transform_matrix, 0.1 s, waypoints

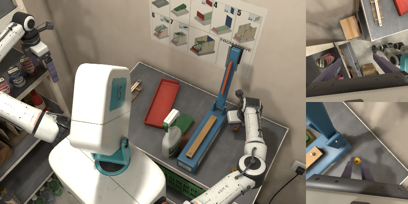R 653 -105 19, 17 19 -97, 74 -67 0, 26. L 206 589 272, 0 0 -100, 0 -100 0, 128. Camera -146 -395 1253, 43 43 -79, 67 -74 -4
right matrix: 0.652 0.740 0.167 0.653 0.716 -0.673 0.187 -0.105 0.250 -0.002 -0.968 0.019; gripper: 0.026
left matrix: 1.000 0.000 0.000 0.206 0.000 -1.000 0.001 0.589 0.000 -0.001 -1.000 0.272; gripper: 0.128

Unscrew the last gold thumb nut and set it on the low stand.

right matrix: 0.650 0.741 0.168 0.654 0.717 -0.671 0.187 -0.104 0.251 -0.001 -0.968 0.016; gripper: 0.040
left matrix: 1.000 0.015 0.000 0.206 0.015 -1.000 0.000 0.589 0.000 0.000 -1.000 0.272
